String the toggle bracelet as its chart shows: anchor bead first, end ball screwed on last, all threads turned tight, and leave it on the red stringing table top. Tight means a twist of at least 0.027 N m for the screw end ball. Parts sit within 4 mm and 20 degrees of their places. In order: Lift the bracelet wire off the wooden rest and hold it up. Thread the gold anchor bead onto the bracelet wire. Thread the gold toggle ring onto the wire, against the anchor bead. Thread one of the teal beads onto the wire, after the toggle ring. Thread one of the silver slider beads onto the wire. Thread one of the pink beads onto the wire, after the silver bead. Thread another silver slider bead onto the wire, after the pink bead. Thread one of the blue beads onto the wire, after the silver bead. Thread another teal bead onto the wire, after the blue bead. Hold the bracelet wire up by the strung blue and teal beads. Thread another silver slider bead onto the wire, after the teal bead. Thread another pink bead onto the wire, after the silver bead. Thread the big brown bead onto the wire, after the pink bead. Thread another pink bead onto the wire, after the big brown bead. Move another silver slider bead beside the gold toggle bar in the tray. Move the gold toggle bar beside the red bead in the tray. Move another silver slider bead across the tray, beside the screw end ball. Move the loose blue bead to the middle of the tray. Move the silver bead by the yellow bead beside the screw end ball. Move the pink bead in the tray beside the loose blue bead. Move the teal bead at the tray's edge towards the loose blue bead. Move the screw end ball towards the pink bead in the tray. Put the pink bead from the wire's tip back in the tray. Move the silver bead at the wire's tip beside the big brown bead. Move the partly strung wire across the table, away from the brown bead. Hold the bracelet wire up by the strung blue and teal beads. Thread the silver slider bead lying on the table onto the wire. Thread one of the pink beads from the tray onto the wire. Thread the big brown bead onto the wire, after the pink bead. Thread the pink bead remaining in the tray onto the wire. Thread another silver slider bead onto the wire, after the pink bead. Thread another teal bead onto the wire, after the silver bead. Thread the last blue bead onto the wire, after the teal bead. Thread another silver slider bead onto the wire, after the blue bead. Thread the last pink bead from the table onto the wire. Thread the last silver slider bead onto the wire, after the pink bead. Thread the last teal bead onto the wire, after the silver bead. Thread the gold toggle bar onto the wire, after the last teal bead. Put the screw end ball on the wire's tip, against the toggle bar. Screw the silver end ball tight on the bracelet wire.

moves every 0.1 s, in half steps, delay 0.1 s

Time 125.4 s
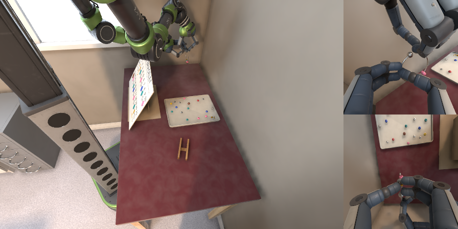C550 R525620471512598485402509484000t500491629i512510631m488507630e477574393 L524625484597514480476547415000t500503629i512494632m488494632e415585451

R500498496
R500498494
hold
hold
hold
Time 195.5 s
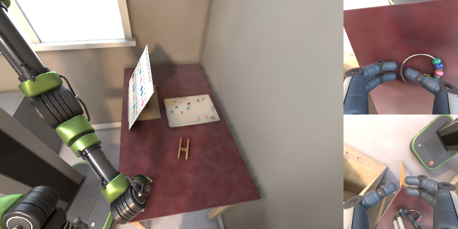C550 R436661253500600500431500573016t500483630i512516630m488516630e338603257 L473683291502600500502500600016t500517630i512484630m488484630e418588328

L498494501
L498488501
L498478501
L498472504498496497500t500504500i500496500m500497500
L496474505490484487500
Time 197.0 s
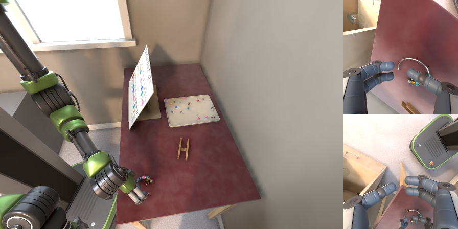C550 R436661253500600500431500573016t500483630i512516630m488516630e338603257 L472676293547587486447541574023t500521630i512480630m488480631e398601348

L491496517469428474500
L491496517468428477500
L491496517467428480500
L491496517467426483500
L491498517468426484500
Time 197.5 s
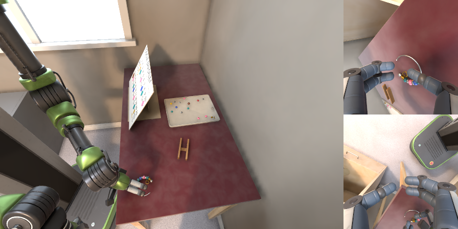C550 R436661253500600500431500573016t500483630i512516630m488516630e338603257 L472676296564577495430561538023t500521630i512480630m488480631e392603355

L491496517467424487500
L492496518468426489500
L494496517467426491500
L494496517466426494500
L494498517466424497500
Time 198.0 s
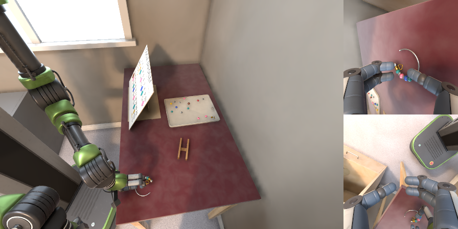C550 R436661253500600500431500573016t500483630i512516630m488516630e338603257 L470675299568571514431570483023t500521630i512480630m488480631e389604358

L494498517466424497500
L496498516465424500500
L496498516464426502500
L497496515463426503500
L496496514464428505500
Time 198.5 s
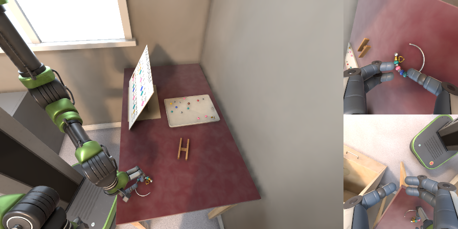C550 R436661253500600500431500573016t500483630i512516630m488516630e338603257 L470675303558576530451561437023t500521630i512480630m488480631e388604359

L496498514463428508500
L497498515464428510500
L497498515460428512500
L499498514461428513500
L498500513460430514500
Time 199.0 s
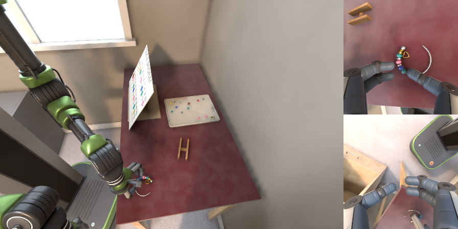C550 R436661253500600500431500573016t500483630i512516630m488516630e338603257 L469675306537587533486540409023t500521630i512480630m488480631e388604361

L500500512459432517500
L500500512459432517500
L500502512457432518500
L501502509457434521500
L501502509458438520500
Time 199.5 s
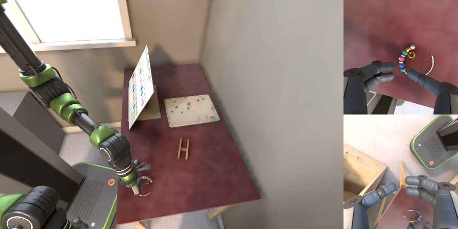C550 R436661253500600500431500573016t500483630i512516630m488516630e338603257 L468675307514597519527515405023t500521630i512480630m488480631e387605363

L501502506464448519500
L501502506473460513500
L500500504482476508500
L498500501
hold
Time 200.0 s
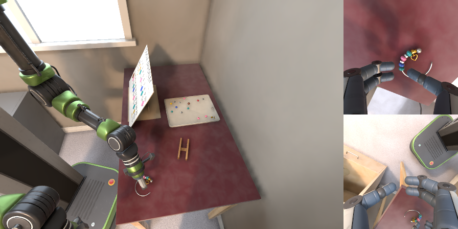C550 R436661253500600500431500573016t500483630i512516630m488516630e338603257 L468676308501600501553501415023t500521630i512480630m488480631e385605365

hold
hold
L498492501500494500500
L497486499500486500500
L494486497500476500500
L491494493500468500500
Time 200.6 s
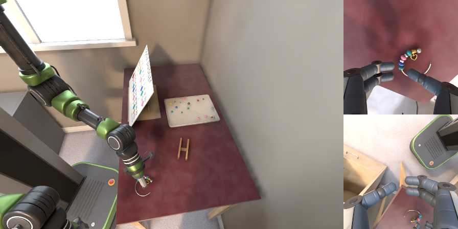C550 R436661253500600500431500573016t500483630i512516630m488516630e338603257 L468675308500600500557500418023t500521630i512480630m488480631e385605365

L490504494500470500500
L493510495500474500500
L494510497
hold
hold
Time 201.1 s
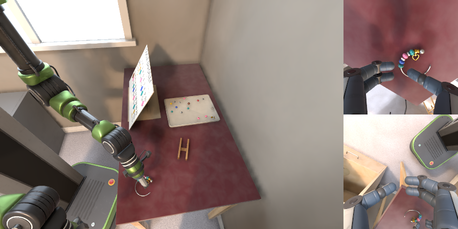C550 R436661253500600500431500573016t500483630i512516630m488516630e338603257 L467676307500600500569500428023t500521630i512480630m488480631e383605365

hold
L498500501
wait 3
L503512501505508504500
L507526500509514507500
L507534500509514507500
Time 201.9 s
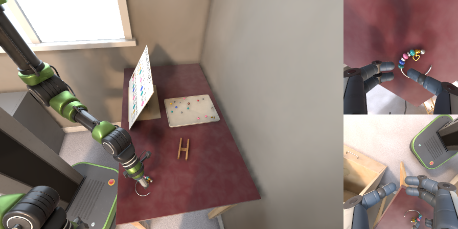C550 R436661253500600500431500573016t500483630i512516630m488516630e338603257 L467677307499600501569501428023t500521630i512480630m488480631e384605365

L504532500
L500526500
L500518500500502500500
L498510501
hold
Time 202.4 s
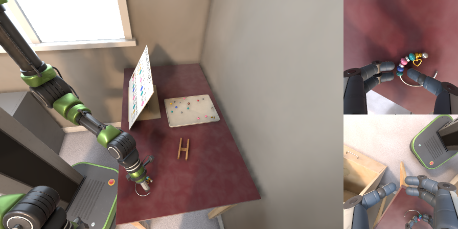C550 R436661253500600500431500573016t500483630i512516630m488516630e338603257 L468682307497600504565505424023t500521630i512480630m488480631e388604363

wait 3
L498504501
Lt500496500i500505500m500505500
hold
Lt500496500m500505500
Lt500496501i500505500m500505500
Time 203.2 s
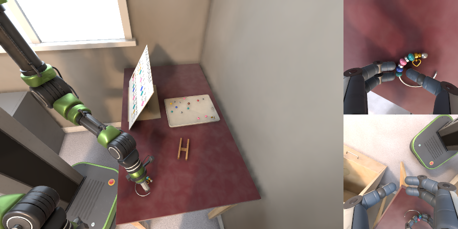C550 R436661253500600500431500573016t500483630i512516630m488516630e338603257 L468683306497600504565505424017t500518629i512483630m488483631e388604363

Lt500496501i500505500m500505500
Lt500496501i500505500m500505500
Lt500496501i500505500m500505500
Lt500500499i500501499m500501499
Lt500498498i500502498m500502498
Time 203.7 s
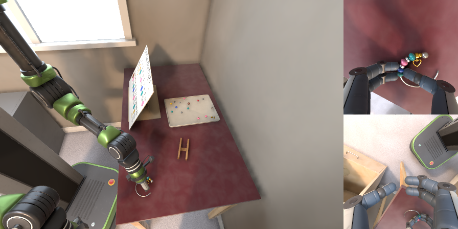C550 R436661253500600500431500573016t500483630i512516630m488516630e338603257 L468683306497600504565505424007t500513629i512488631m488489631e388604363

Lt500495496i500503497m500504497
hold
L497502502t500495498
hold
Li500504499
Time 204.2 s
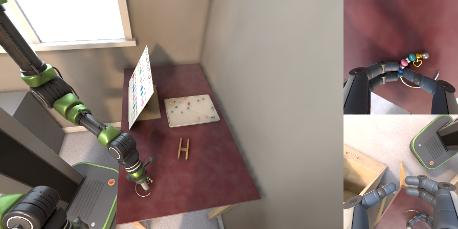C550 R436661253500600500431500573016t500483630i512516630m488516630e338603257 L468683307497600504565505424006t500512628i512489630m488489630e388604363

hold
hold
hold
hold
hold
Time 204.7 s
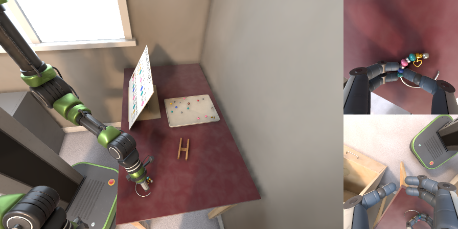C550 R436661253500600500431500573016t500483630i512516630m488516630e338603257 L468683307497600504565505424006t500512628i512489630m488489630e388604363

hold
hold
hold
hold
L499502503500506500500
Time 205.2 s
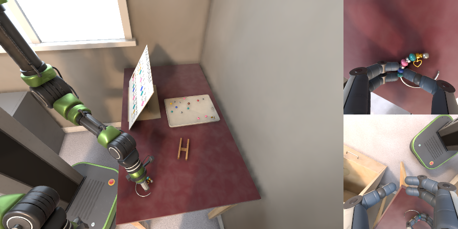C550 R436661253500600500431500573016t500483630i512516630m488516630e338603257 L468683307497600504565505424006t500512628i512489630m488489630e388604363

L500500504500512500500
L504500507500524500500
L507500508500536500500
L511498510500544500500
L512498509500546500500
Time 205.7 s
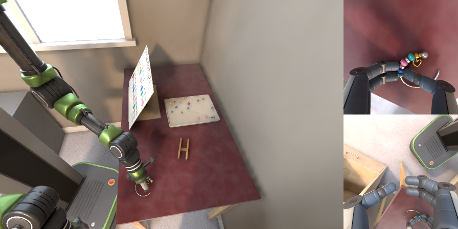C550 R436661253500600500431500573016t500483630i512516630m488516630e338603257 L469683307497600505557505418006t500512628i512489630m488489630e389604362

L514498508500548500500
L515498505498548501500
L514496504498548501500
L514496504498548501500
L514496504500548500500
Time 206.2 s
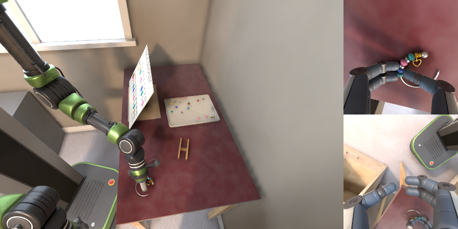C550 R436661253500600500431500573016t500483630i512516630m488516630e338603257 L471683309499600505529505405006t500512628i512489630m488489630e393604361

L515498503500548500500
L514500501500548500500t500496499i500505497m500505498
L516498500500548500500
L513498499500548500500
L513498499500548500500
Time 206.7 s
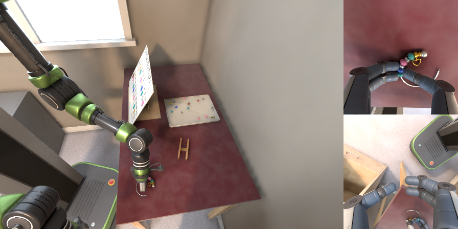C550 R436661253500600500431500573016t500483630i512516630m488516630e338603257 L474683309500600505498505400005t500512629i512489630m488490630e399603359

L513498499501548502500
L512498497501548502500
L511498496500548500500
L510498494500548500500
L512498493500548500500
